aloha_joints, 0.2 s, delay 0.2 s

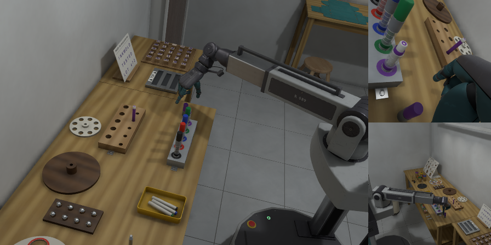R joints 40 86 156 36 -79 -81, 612 -335 92, -1 0 -100, 81 59 -1, 65, tips 15 -10 122, 15 103 119, 6 37 90, -8 31 78, -19 32 70. Torso joints 614. Camera 711 992 1021, -6 -78 -62, -99 -3 13
[0.705, 1.507, 0.156, 0.631, -1.383, -1.420, 0.70, 0.015, -0.010, 0.122, 0.015, 0.103, 0.119, 0.006, 0.037, 0.090, -0.008, 0.031, 0.078, -0.019, 0.032, 0.070, 0.614]

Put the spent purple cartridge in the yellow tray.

[0.676, 1.526, 0.137, 0.626, -1.382, -1.384, 0.55, 0.015, 0.001, 0.122, 0.015, 0.094, 0.121, 0.007, 0.037, 0.086, -0.009, 0.031, 0.077, -0.018, 0.032, 0.071, 0.614]
